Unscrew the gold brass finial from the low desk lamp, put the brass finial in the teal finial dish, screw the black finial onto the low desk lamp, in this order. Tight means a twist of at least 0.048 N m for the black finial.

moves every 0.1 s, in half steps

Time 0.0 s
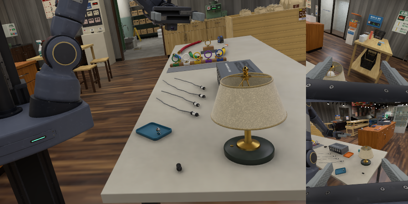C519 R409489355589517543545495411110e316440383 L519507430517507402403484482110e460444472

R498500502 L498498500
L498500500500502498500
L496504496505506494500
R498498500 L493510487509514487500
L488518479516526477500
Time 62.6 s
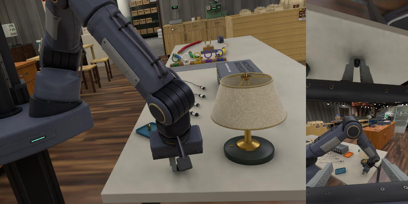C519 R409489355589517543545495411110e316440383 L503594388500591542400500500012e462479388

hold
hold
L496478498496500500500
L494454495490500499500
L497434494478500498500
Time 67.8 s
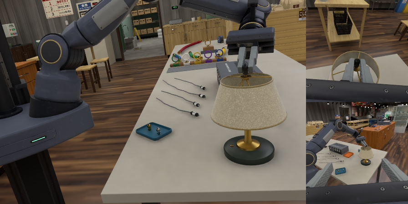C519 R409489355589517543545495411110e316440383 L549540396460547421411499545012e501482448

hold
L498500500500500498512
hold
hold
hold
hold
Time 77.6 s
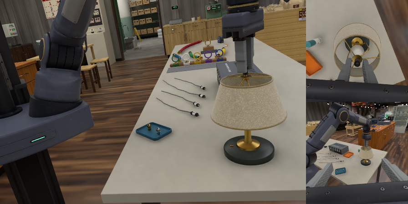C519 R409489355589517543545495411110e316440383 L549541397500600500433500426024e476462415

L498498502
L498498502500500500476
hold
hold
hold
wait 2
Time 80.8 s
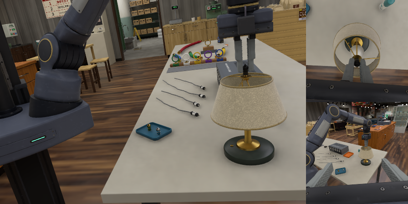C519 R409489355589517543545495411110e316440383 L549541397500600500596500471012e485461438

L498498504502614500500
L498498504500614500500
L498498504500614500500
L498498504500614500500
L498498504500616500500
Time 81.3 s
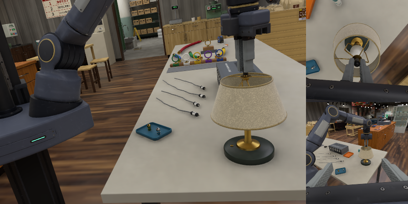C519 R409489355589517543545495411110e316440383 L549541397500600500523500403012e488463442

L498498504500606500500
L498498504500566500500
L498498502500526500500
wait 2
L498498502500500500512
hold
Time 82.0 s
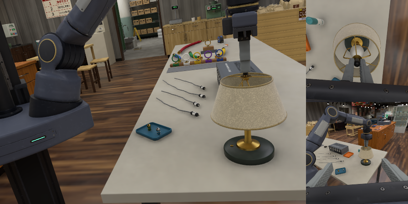C519 R409489355589517543545495411110e316440383 L549541397500600500472500404012e489464444

hold
hold
L498498502
hold
L498498500500474500500
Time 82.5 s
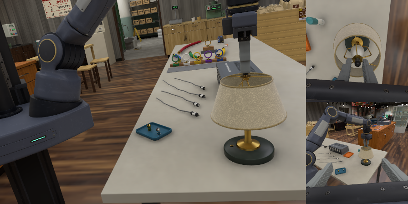C519 R409489355589517543545495411110e316440383 L549541397500600500472500404024e489464444

L498498500500430500500
L498498500500398500500
L498498502500388500500
L498498502500388500500
L498498502500386500500
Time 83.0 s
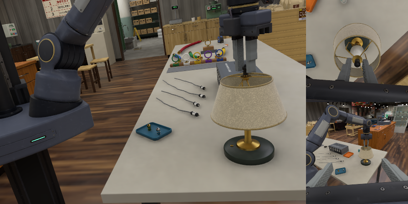C519 R409489355589517543545495411110e316440383 L549541397500600500554500416024e487462440

L498498502500388500500
L498496502500386500500
L498496502500384500500
L498498500500386500500
L498498500500386500500
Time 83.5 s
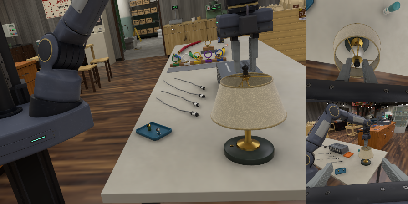C519 R409489355589517543545495411110e316440383 L549541397500600500600500504024e485461436

L498498502502388500500
L498498502500386500500
L498498500500388500500
L498498502500388500500
L498500502500386500500
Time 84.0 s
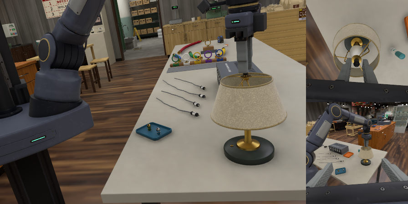C519 R409489355589517543545495411110e316440383 L549541397500600500547500588024e482460432

L498498502500388500500
L498498500500388500500
L498498502500386500500
L498498502500388500500
L498498502500386500500
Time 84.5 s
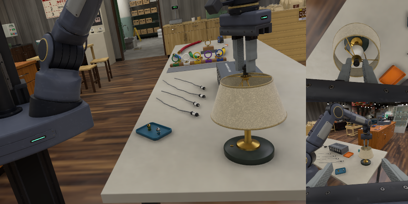C519 R409489355589517543545495411110e316440383 L549541397500600500448499585024e480460426

L498498500500388500500e489504473
L498498500500388498500
L498498502500388498500
L498498502500384500500
L498498502498386500500
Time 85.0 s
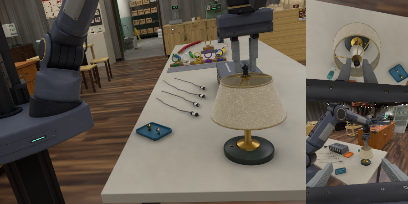C519 R409489355589517543545495411110e316440383 L549541397500600500400500498024e477461420

L498498500500388498500
L498500502500390500500
L498498500500410500500
L500498502500454500500
L498498502
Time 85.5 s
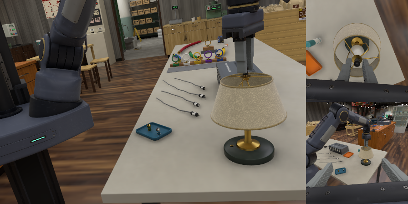C519 R409489355589517543545495411110e316440383 L549541397500600500433500426024e476462415

hold
L498498502500500500476
hold
hold
hold
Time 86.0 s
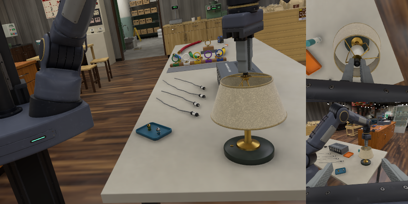C519 R409489355589517543545495411110e316440383 L549541397500600500433500426013e476462415

hold
hold
L498498502500526500500
L498498502500570500500
L498498502500602500500
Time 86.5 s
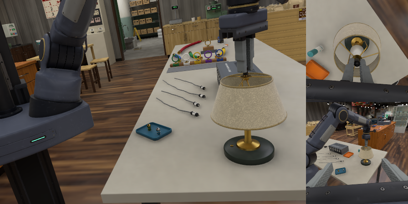C519 R409489355589517543545495411110e316440383 L549541397500600500413500451012e476462416

L498498502500612500500
L498498502500612500500
L498498502500614500500
L498498502500612500500
L498498502500614500500
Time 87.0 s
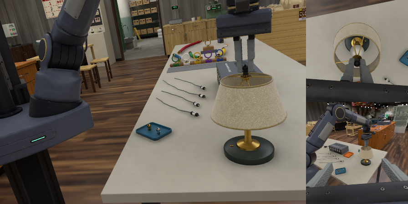C519 R409489355589517543545495411110e316440383 L550541397500600500414500550012e478460423

L498498502500614502500
L496498502500614502500
L496498502500614500500
L496498502500614500500
L496498502500614500500
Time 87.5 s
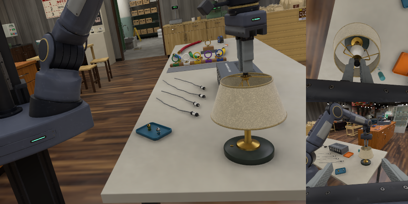C519 R409489355589517543545495411110e316440383 L550541397500600500501500600012e481460429

L496498502500612502500
L496498504500612502500
L496498504500616500500
L496498504500612500500
L496498504502614500500
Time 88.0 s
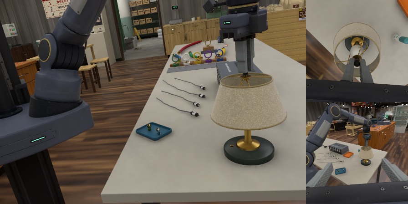C519 R409489355589517543545495411110e316440383 L550541397500600499587500550012e483460434

L498498504502614500500
L498498504500612500500
L498498504500614500500
L498498504500612500500
L498498504500612500500
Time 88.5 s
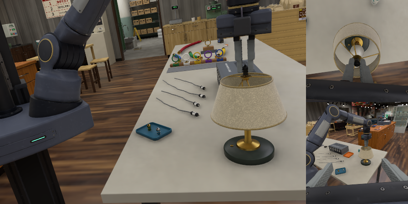C519 R409489355589517543545495411110e316440383 L549541397500600500587500451012e486462438

L498498504500614498500
L498498504500612498500
L500498504500614500500
L500498504502614500500
L500498504500612498500
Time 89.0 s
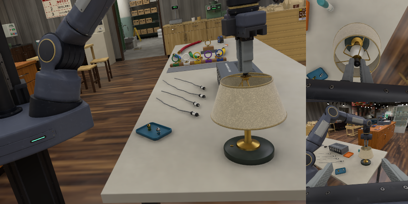C519 R409489355589517543545495411110e316440383 L549541397500600500501500400012e488463442

L500498504500586500500
L500498502500542500500
hold
hold
L500498502500500500512
hold
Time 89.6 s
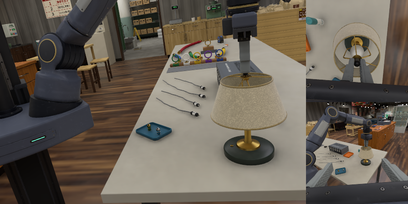C519 R409489355589517543545495411110e316440383 L549541397499600500471500404012e489464444

hold
L500498502500498498500
L498498502
hold
L498498500500492500500
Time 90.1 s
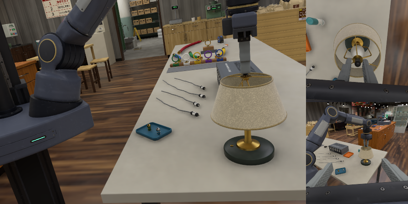C519 R409489355589517543545495411110e316440383 L549541397500600500473500404024e489464444

L498498500500454500500
L498498500500412500500
L496498502500388500500
L498498502500388500500
L498498502500388500500
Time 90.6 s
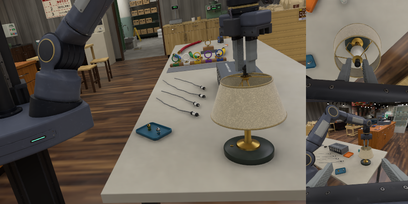C519 R409489355589517543545495411110e316440383 L549541397500600500553500415024e487463441

L498498500500388500500
L498498502500384500500
L498498502500386500500
L498498502500386500500
L498498500500384500500
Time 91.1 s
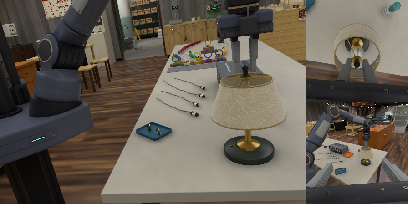C519 R409489355589517543545495411110e316440383 L549541397500600500600500504024e485461437

L498498500500388500500
L498498500500388500500
L498498502500388500500
L498498502500388500500
L498498502500384500500
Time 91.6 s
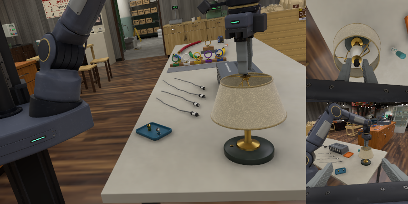C519 R409489355589517543545495411110e316440383 L549541397500600500548500588024e483460432

L498498502500384500500
L498498502500388500500
L498498502500390500500
L498498502500388500500
L498498500500388500500
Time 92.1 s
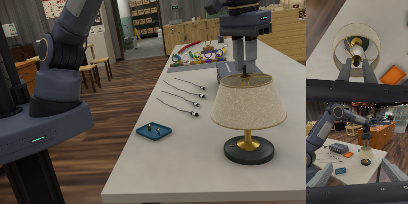C519 R409489355589517543545495411110e316440383 L549541397500600500449500586024e480460427

L498498500500386500500
L498498502500384500500e487504471
L498498502500388500500
L498498500500388500500
L498498500500388500500
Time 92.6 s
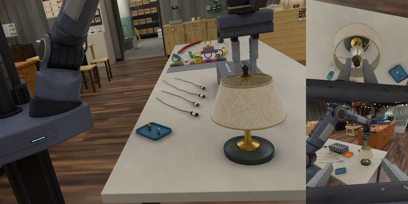C519 R409489355589517543545495411110e316440383 L549541397500600500400500498024e478461420

L498498502500388498500
L498498502500388498500
L498498502500394500500
L498498502500432500500
L498498502500474500500
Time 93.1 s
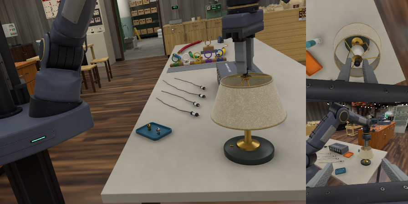C519 R409489355589517543545495411110e316440383 L549541397500600500433500426024e476462415

hold
L500498502500500500476
hold
hold
hold
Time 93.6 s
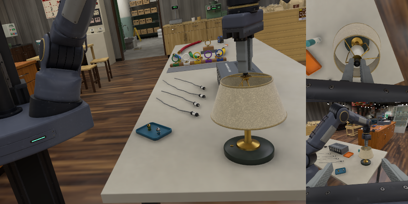C519 R409489355589517543545495411110e316440383 L549541397500600500433500426013e476462415

L498498502
hold
L498498502500508500500
L498498502500546500500
L498498502500588500500
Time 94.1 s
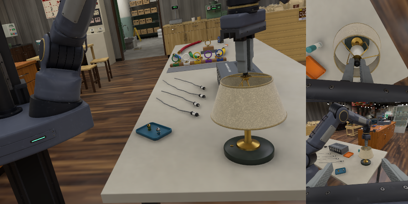C519 R409489355589517543545495411110e316440383 L549541397500600500418500442012e476462416

L498498502500610500500
L498498502500614500500
L498498502500612500500
L498498502500614500500
L498498502500616500500
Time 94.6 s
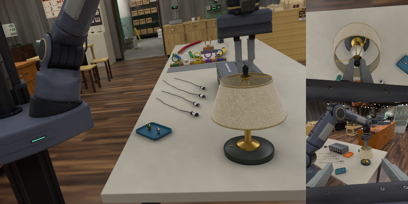C519 R409489355589517543545495411110e316440383 L549541397500600500409500541012e478460422

L498498502500616500500
L498498502500612502500
L498498502500614502500
L496498502500612500500
L496498502500612500500
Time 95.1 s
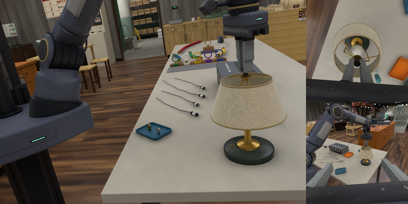C519 R409489355589517543545495411110e316440383 L550541397500600500489500599012e481460428

L496498502500614500500
L496498504500614500500
L496498504500614500500
L496498504502614500500
L496498504502614500500
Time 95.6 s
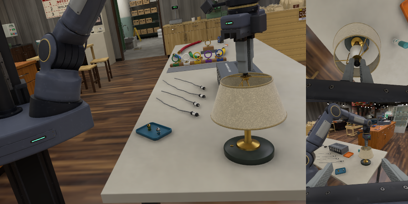C519 R409489355589517543545495411110e316440384 L549541397501600500581500559012e483460433

L498498504502612502500
L498498504502614502500
L498498504500614500500
L498498504500614500500
L498498504500612500500
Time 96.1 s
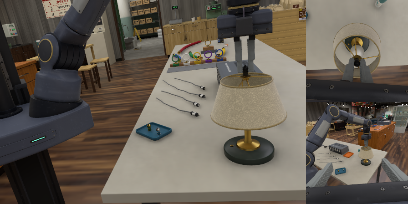C519 R409489355589517543545495411110e316440384 L549541397500600500592500460012e485461438

L498498504500612500500
L498498504500612500500
L498498504500614500500
L498498504500612500500
L498498504500612500500
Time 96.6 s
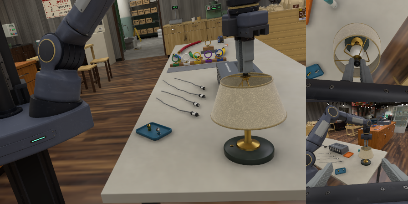C519 R409489355589517543545495411110e316440383 L549541397500600500513500401012e488463442

L498498504500606500500
L498498502500568500500
L498498502500526500500
hold
hold
L498498502500500500512
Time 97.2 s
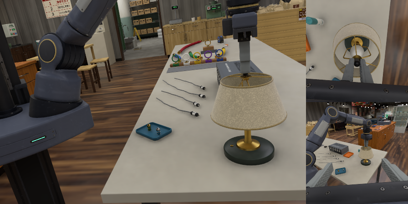C519 R409489355589517543545495411110e316440383 L549541397500600500472500404012e489464444

hold
hold
hold
L498498500500492500500
L498498500500454500500
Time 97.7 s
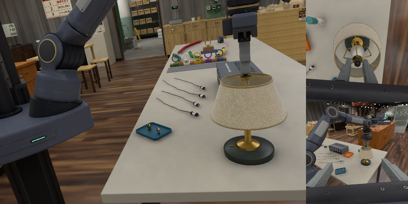C519 R409489355589517543545495411110e316440383 L549541397500600500474500403024e489464444

L498498502500412500500
L498498502500392498500
L498498502500386498500
L498498502500384500500
L498498502500386500500
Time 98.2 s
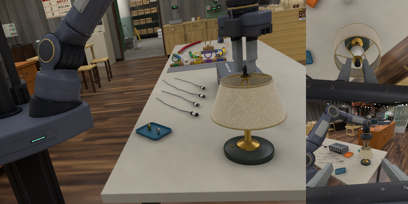C519 R409489355589517543545495411110e316440383 L549541397500600500561500421024e487462440

L498498500500386500500
L498498500500388500500
L498498500500384500500
L498498502500384500500
L498498502500388500500
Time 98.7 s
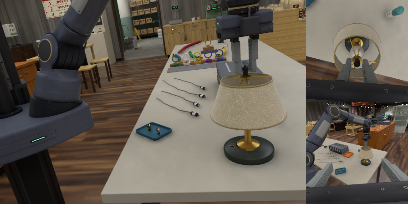C519 R409489355589517543545495411110e316440383 L549541397500600500599500514024e484461436

L498498502500386500500
L498498502500384500500
L498498502500386500500
L498498500500388500500
L498498500500388500500
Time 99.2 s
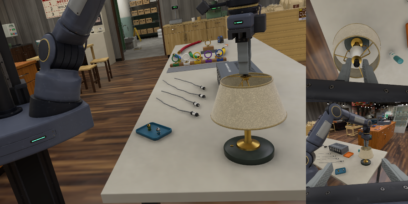C519 R409489355589517543545495411110e316440383 L549541397500600500538500593024e482460431

L498498502500388500500
L498498502500386500500
L498498502500388500500
L498498502500384500500
L498498502500388500500
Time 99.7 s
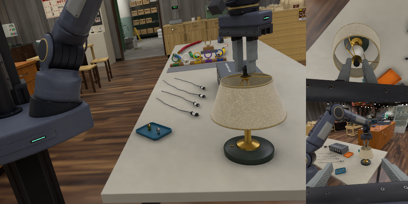C519 R409489355589517543545495411110e316440383 L549541397499600500439500580024e480460426

L498498502500388498500
L498498500500386498500
L498498500500386500500
L498498502500384500500
L498498502500386500500
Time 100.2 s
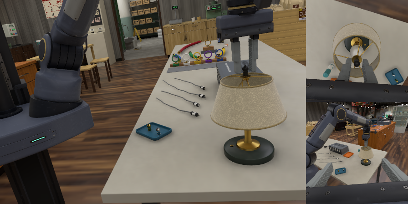C519 R409489355589517543545495411110e316440383 L549541397500600500401500488024e478461420

L498498502500386500500e489510469
L500498500500394498500
L500498500500434498500
L498498502500476500500
hold
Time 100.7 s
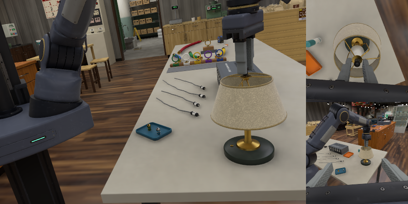C519 R409489355589517543545495411110e316440383 L549541397500600500433500426024e476463415

L498498502500500500476
hold
hold
hold
hold
hold
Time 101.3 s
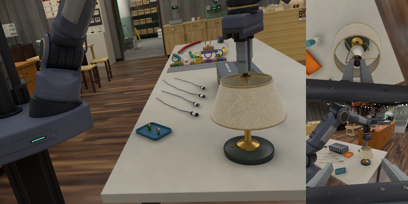C519 R409489355589517543545495411110e316440383 L549541397500600500433500426013e476463415

L498498502500508500500
L498498502500546500500
L498498502500588500500
L498498502500610500500
L498498502500614500500
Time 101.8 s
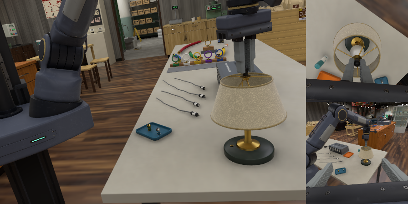C519 R409489355589517543545495411110e316440383 L549541397500600500402500480012e477461418

L498498502500612500500
L498498502500614500500
L498498502500614502500
L498498502500614502500
L498498502500614500500
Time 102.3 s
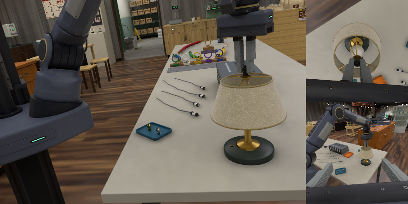C519 R409489355589517543545495411110e316440383 L550541397500600500427500568012e479460424

L496498502500612500500
L496498502500612502500
L496498502500612502500
L496498502500612500500
L496498504500612500500
